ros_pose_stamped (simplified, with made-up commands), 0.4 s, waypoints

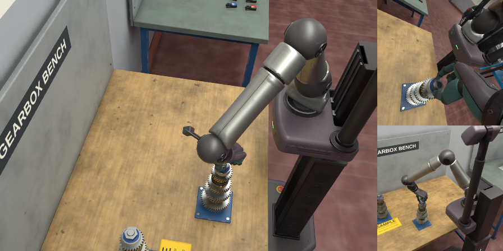R 312 277 264, 0 0 -100, -55 -84 0, 14, tips 15 26 124, 26 66 125, 6 45 62, -10 43 56, -22 42 50. Base. Camera 389 967 1236, 4 -65 -76, -99 -14 6
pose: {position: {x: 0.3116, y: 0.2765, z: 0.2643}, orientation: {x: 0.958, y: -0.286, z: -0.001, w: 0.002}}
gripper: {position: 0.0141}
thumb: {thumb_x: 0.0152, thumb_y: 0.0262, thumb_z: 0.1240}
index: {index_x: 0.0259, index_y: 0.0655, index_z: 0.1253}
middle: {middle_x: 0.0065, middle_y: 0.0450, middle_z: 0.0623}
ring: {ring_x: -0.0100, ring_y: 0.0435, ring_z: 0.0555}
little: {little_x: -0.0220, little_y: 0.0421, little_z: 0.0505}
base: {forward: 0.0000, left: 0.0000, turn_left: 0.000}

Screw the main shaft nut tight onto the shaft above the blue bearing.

pose: {position: {x: 0.3120, y: 0.2745, z: 0.2649}, orientation: {x: 0.892, y: -0.453, z: 0.000, w: 0.002}}
gripper: {position: 0.0000}
thumb: {thumb_x: 0.0239, thumb_y: 0.0589, thumb_z: 0.1106}
index: {index_x: 0.0206, index_y: 0.0358, index_z: 0.1119}
middle: {middle_x: 0.0065, middle_y: 0.0446, middle_z: 0.0619}
ring: {ring_x: -0.0102, ring_y: 0.0437, ring_z: 0.0554}
little: {little_x: -0.0213, little_y: 0.0413, little_z: 0.0511}
base: {forward: 0.0000, left: 0.0000, turn_left: -0.001}
